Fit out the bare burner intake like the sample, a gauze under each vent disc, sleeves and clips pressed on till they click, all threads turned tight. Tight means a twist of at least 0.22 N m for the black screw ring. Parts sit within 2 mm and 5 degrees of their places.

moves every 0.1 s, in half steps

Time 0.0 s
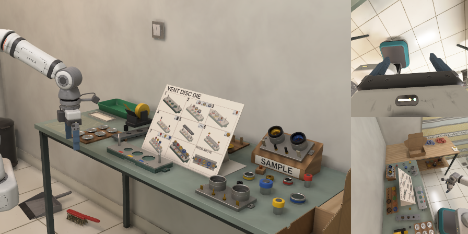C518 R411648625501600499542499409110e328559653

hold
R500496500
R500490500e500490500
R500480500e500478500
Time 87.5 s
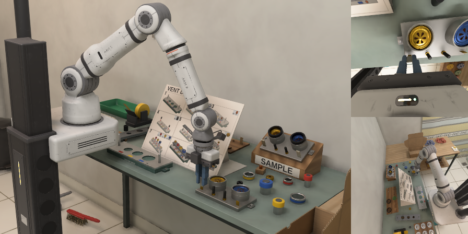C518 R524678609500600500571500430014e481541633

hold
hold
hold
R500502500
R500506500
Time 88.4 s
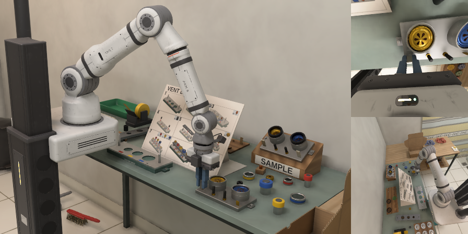C518 R525680609500600500571500429014e482543632

R500510500
R500512500
R500516500
R501518502
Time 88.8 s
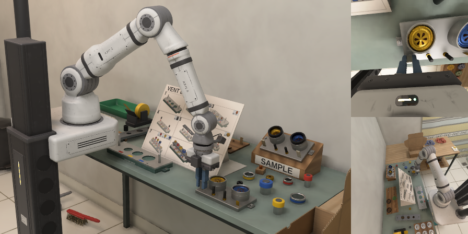C518 R524680609500600500571499430014e482543632

R501522502
R501528502
R501526502
hold
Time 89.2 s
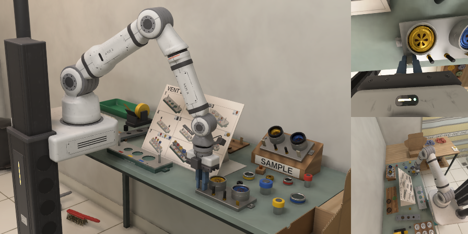C518 R525682609500600500571499429014e483544632

R500518500
hold
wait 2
R500508500
R500502500501500502511
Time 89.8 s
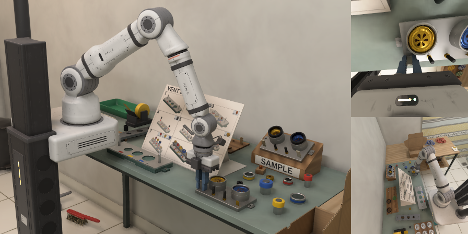C518 R525682609500600500571500429014e483544632

R500500500
R500500500500500500500
hold
hold
hold
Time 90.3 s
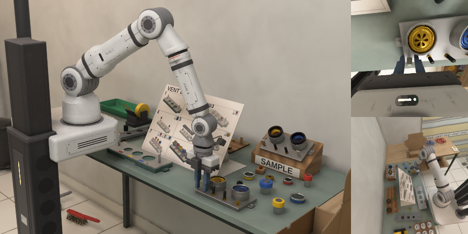C518 R525682609500600500571500429025e483544632

R500478500
R501454502
R511426507
R521410514500500500503
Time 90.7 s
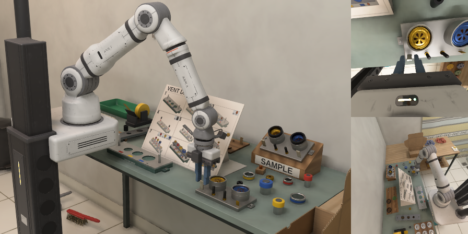C518 R525674609500600500571500429025e480539634

R545406528
R564416541500498500500
R579430550
R585438552
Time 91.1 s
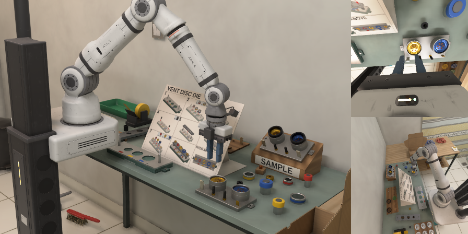C518 R537656617500600500572500430028e477532643

R587444554
R586446556
R588450558500498500500
R589450559
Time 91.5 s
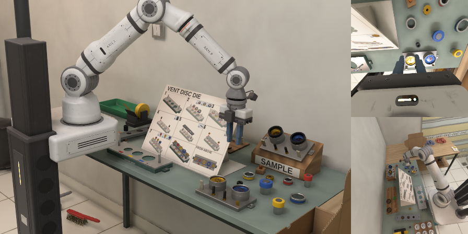C518 R555645629500600500572500430028e482534650

R589454559
R589456562
R586464569
R581470576502498499500
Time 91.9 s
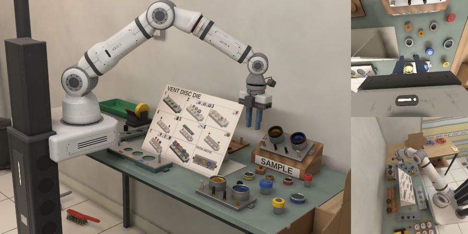C518 R573635642500600499572500431028e489541657

R567484590
R552498600
R531514609
R517526610500498500500
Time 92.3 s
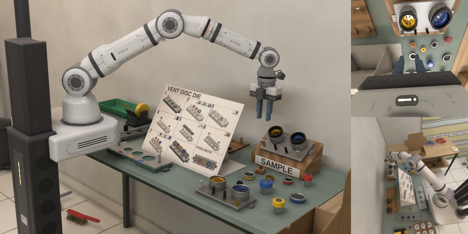C518 R584634662500600500573500431028e496549666

R502534611
R494540610
R488542607
R484546605
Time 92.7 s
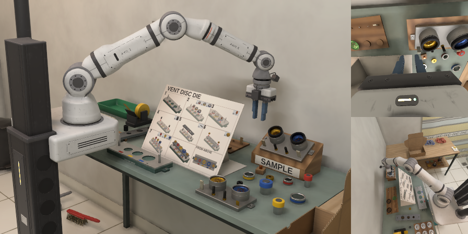C518 R584642685500600500573500432028e497551678

R482550605500498500500
R479554602
R479556599
R478560594
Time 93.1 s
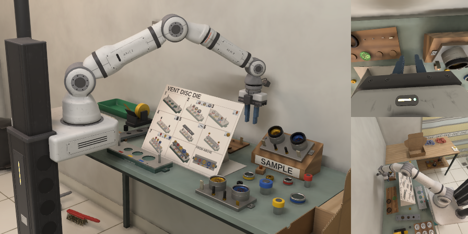C518 R580653706500600499574500432028e498555689

R477566590
R480570580
R485564555
R491550530500498500500
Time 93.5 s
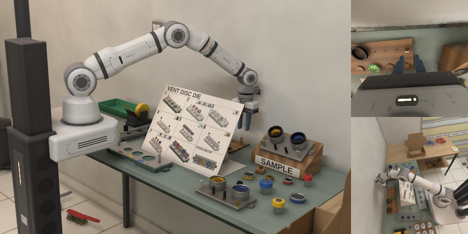C518 R576667722500600499574500432028e499563698

R496526511
hold
R500500500
hold
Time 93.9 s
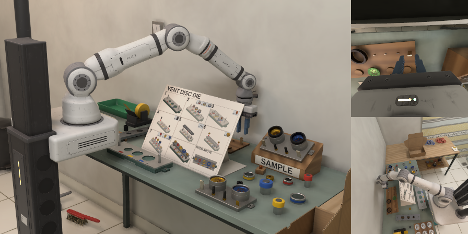C518 R575671724500600499574500433028e500565700

R502502499
R500510497
R499524498
R499538498
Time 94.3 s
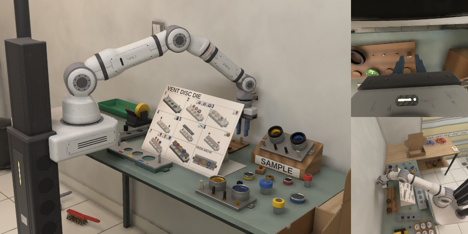C518 R576674723500600500574500433028e500566700

R500546500
R500540500
R499528498
R500512500
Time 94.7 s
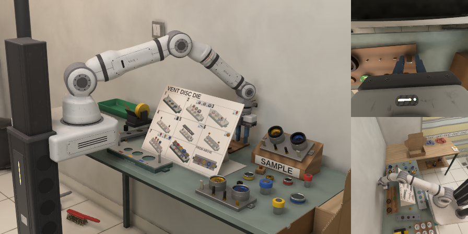C518 R576681723500600499574500433028e502572700

R500504500
hold
R500500500500500500472
hold
hold
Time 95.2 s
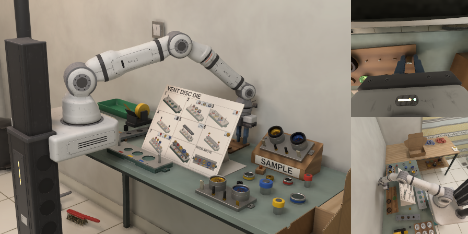C518 R576682723500600500574500433018e502572700

hold
hold
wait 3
R500480500
R502458496
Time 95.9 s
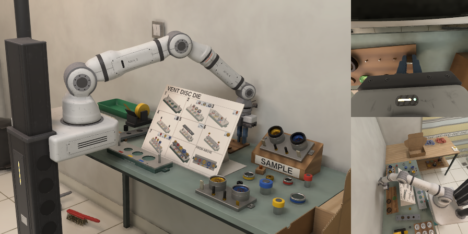C518 R576681723500600499574500433014e502571700

R508434481
R513424459
R521422437501502502500
R524428422
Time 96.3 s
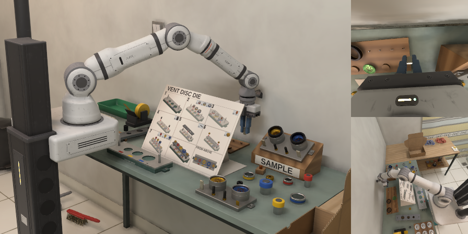C518 R578666716500600500574500433014e500563695

R526432415
R525434410
R524436409
R522438406499502498500
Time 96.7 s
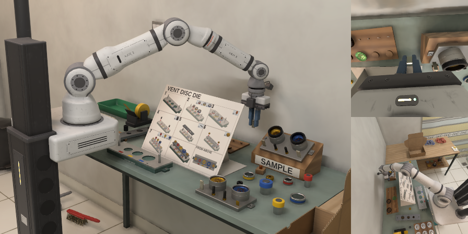C518 R583652698500600500574500433014e500557685

R519442402
R518446401
R513452398
R506460395
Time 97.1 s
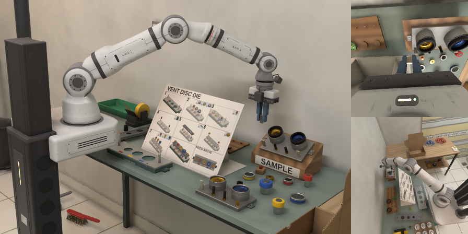C518 R587641677500600500573500432014e499554674

R499466393500502500500
R492476391
R485488389
R478498389
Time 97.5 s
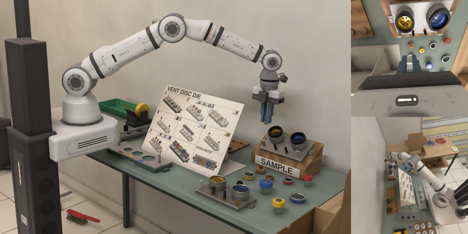C518 R586636655500600500573500431014e497551663

R470508393
R464516395500502500500
R457526399
R452532402
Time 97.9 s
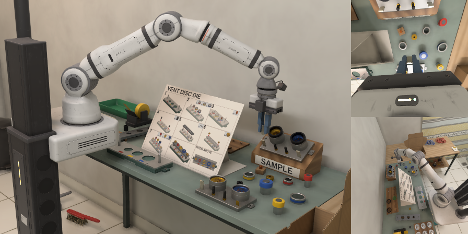C518 R579639633500600500572500431014e494549652

R451536404
R449536405
R450538406
R450540406500502500500
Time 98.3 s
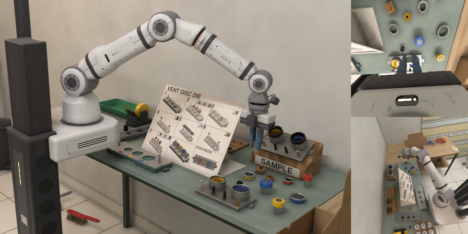C518 R568647613500600500572500431014e490548642

R453544407
R452546408
R454552411
R455556415
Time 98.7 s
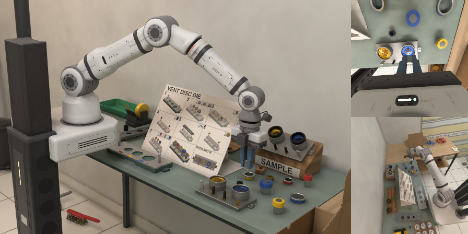C518 R559657594500600501571500430014e488552631

R461568426
R470576440499502498500
R482570465
R494554489
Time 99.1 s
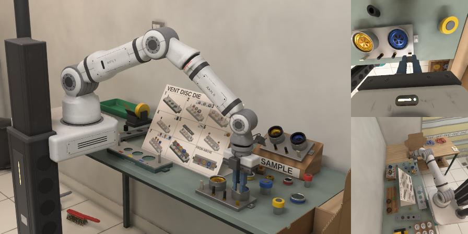C518 R552671582500600501571500430014e488560622

R500528500498500501500
hold
R500500500
hold
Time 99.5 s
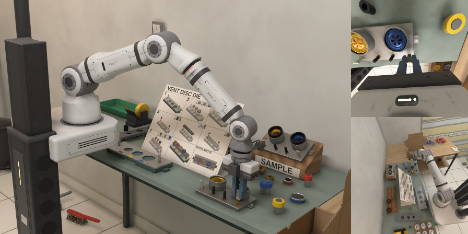C518 R552675581500600500571500430014e489563622

hold
hold
R499502498
R499504498
R499508498
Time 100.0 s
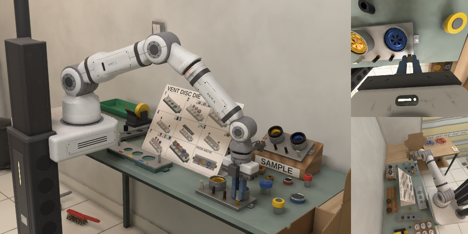C518 R552676581500600500571500430014e489563621

R500508500
R502506499
hold
R498502501
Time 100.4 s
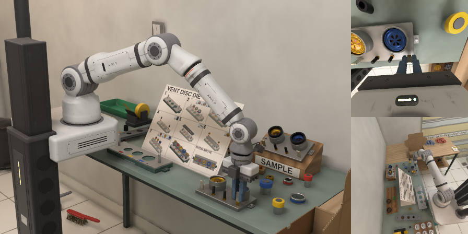C518 R552677581500600500571500430014e489564621

R495502504
R497504503
R500504500
R500504500
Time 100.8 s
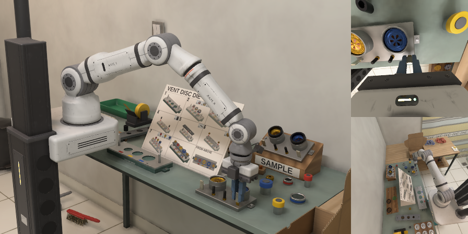C518 R552678581500600500571500430014e489564621

hold
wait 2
R500502500
R500506500
R500508500
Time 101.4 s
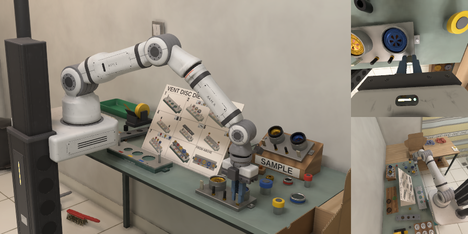C518 R552679581500600500571500430014e489564621

R500510500
R500510500
R500510500
R500510500
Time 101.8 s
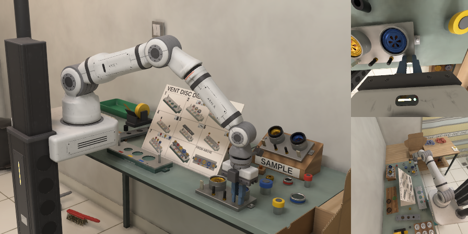C518 R552680581500600500571500430014e490566621

R500512500
R500516500
R501520502
R501524502
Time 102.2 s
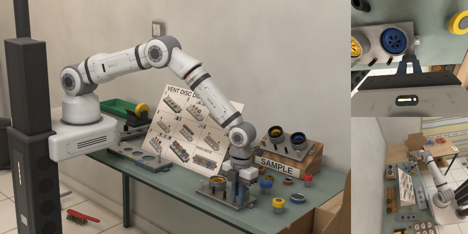C518 R552680581500600499571500430014e490566621

R501528502
R500528500
R500524500
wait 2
R500514500
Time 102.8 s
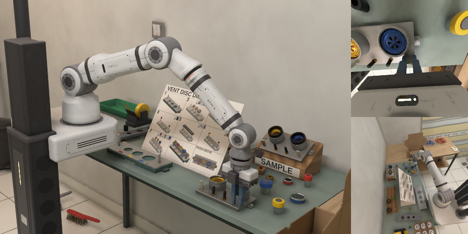C518 R552681581500600500571500430014e490567621

R500508500500502500511
R500506500
hold
hold
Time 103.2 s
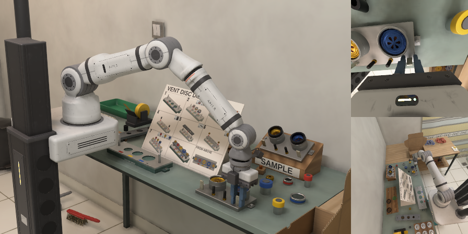C518 R552682581500600500570500429025e490567621

hold
hold
hold
R500480500
R500456503
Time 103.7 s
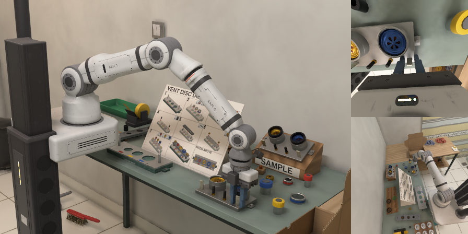C518 R552681581500600500570500429025e490566621

R498428514
R498414530500498500540
R499410552500498500540
R496418575501500502540
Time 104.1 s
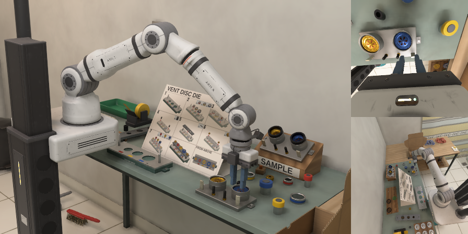C518 R552665587500600499571499429032e486553626

R495428589501500502538
R494432592
R494434592
R494436595
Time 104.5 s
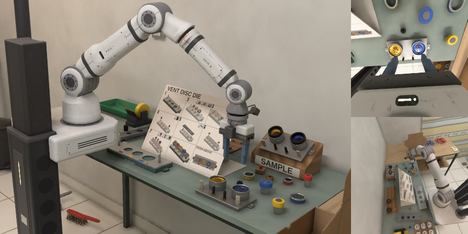C518 R551650606500600500571500429068e482539638

R495438596
R495440596500498500500
R494442597
R494442597
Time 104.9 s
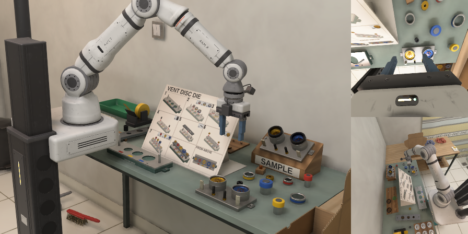C518 R549638626500600499571499430070e476528650

R494442597
R494442597
R494444597501498502500
R495444599
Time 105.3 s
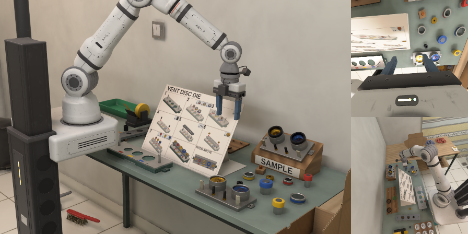C518 R548626646500600499572499430070e469521661

R495444599
R495444599
R493448600
R492458604
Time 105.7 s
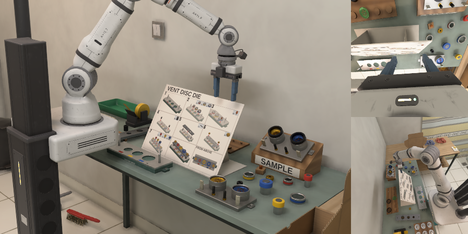C518 R547615667500600499572500431070e463516670

R490472608
R485486609
R484500611500498500500
R481514610
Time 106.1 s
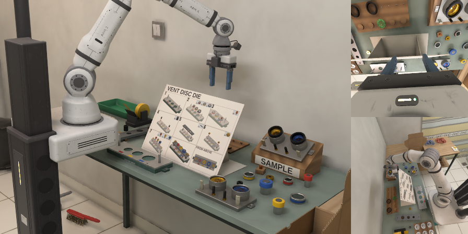C518 R544611689500600499572499431070e460515678

R478528607
R476538604
R475546600503498500500
R475554597
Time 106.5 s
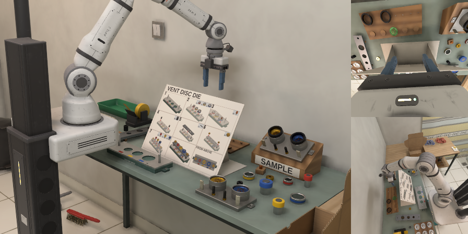C518 R539618711500600499573500432070e461516687

R477560593
R476562591500500500500
R475566590
R475568587
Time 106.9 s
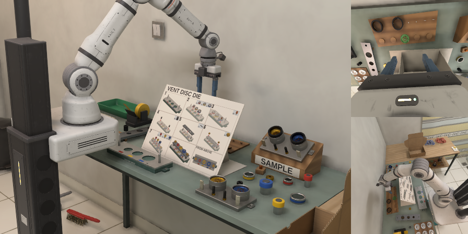C518 R534631731500600499573500432070e465521697

R475570584
R475572584
R474574583502498499500
R474574580
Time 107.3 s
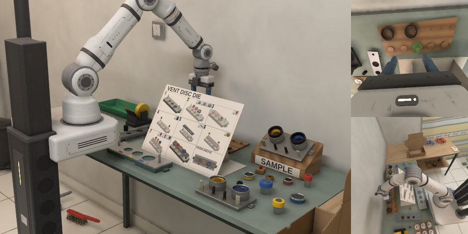C518 R529646748500600500573500432070e469529709

R476576578
R476578578
R476578576
R478574569500498500500
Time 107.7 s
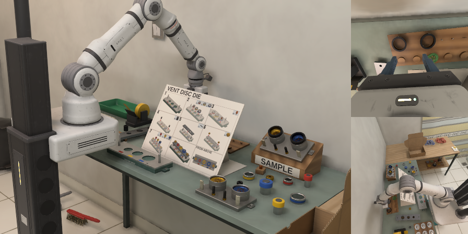C518 R524663764500600500574500432070e472540722

R483562552
R486546534
R493524516
hold
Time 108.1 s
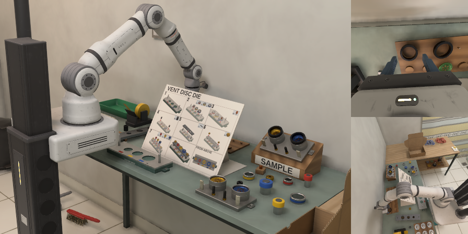C518 R521673773500600499574500433070e473548729

hold
hold
hold
R501520502
R501538502
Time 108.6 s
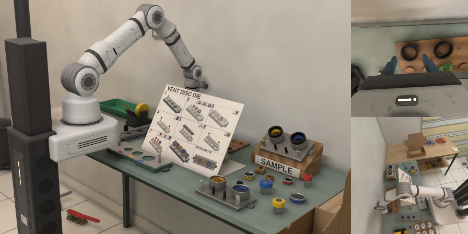C518 R521674773500600500574500433070e474549729

R501548502
R500540500
R499524498
R500508500
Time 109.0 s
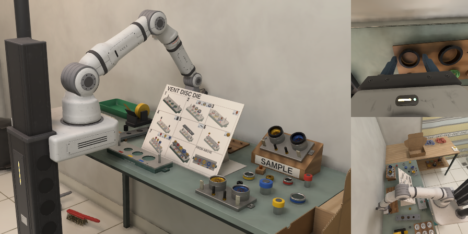C518 R522682773500600500574500433070e476555731

hold
R500500500500500500482
hold
hold
hold
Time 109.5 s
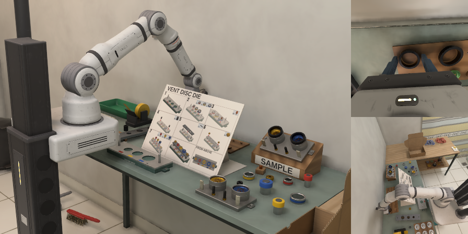C518 R522682773500600500574500433060e476555731

hold
hold
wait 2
R500478500
R500456497
